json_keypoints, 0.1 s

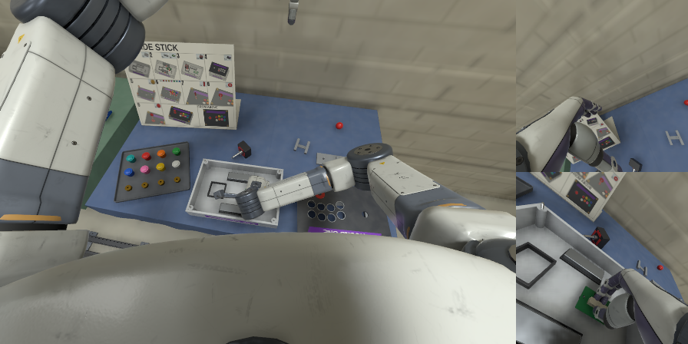R 389 -1 33, 0 0 -100, 97 -23 0, 7, tips 15 35 124, 24 57 126, 7 57 126, -10 43 56, -22 42 51. L 620 -93 542, 0 0 -100, -100 0 0, 96, tips 15 12 123, 21 -106 124, 4 -106 125, -13 -107 122, -28 -104 102. Base. Head -3 62. Camera 114 -3 729, 47 -2 -88, -5 -100 0
{"right": {"points": [388.9, -0.2, 153.4, 376.0, 2.3, 33.4, 401.9, -3.8, 33.5], "thumb": [15.4, 35.3, 124.3], "index": [24.0, 56.6, 125.6], "middle": [7.1, 57.0, 125.5], "ring": [-10.0, 43.2, 55.6], "little": [-22.0, 41.9, 50.7]}, "left": {"points": [619.6, -93.3, 662.3, 561.5, -93.5, 542.3, 677.5, -93.3, 542.3], "thumb": [15.1, 12.0, 123.1], "index": [21.1, -105.7, 124.2], "middle": [4.0, -106.2, 125.3], "ring": [-12.5, -106.9, 121.5], "little": [-28.1, -104.4, 102.2]}, "base": [0.0, 0.0, 0.000], "head": [-0.050, 1.080]}

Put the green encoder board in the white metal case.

{"right": {"points": [389.1, -0.6, 152.9, 379.3, 1.2, 32.9, 398.7, -3.4, 32.9], "thumb": [17.3, 46.3, 120.8], "index": [22.5, 51.1, 123.6], "middle": [6.1, 51.5, 123.0], "ring": [-10.1, 43.4, 55.5], "little": [-21.6, 41.9, 50.6]}, "left": {"points": [620.0, -93.5, 662.0, 561.9, -93.6, 542.1, 677.9, -93.4, 542.0]}, "base": [-0.1, -0.1, 0.000]}
